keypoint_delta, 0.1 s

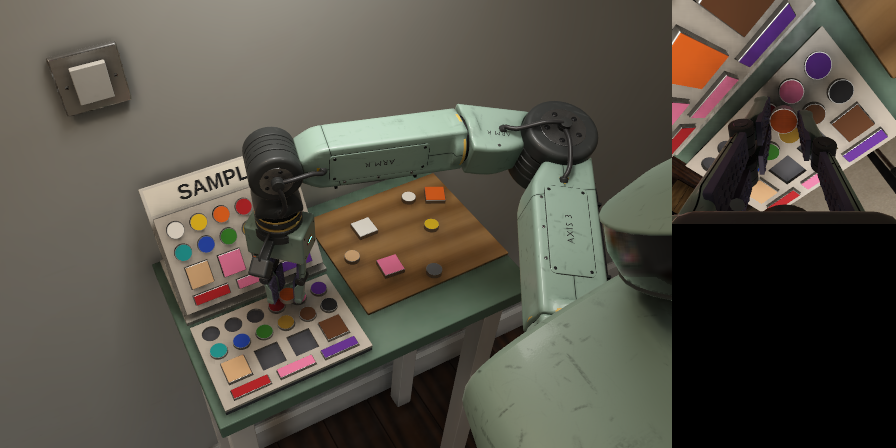R -85 773 620, 1 100 0, 95 -1 -31, 24. Base. Camera 833, -1 72 70, 100 1 0

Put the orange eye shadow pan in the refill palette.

R463506487504500499493500503
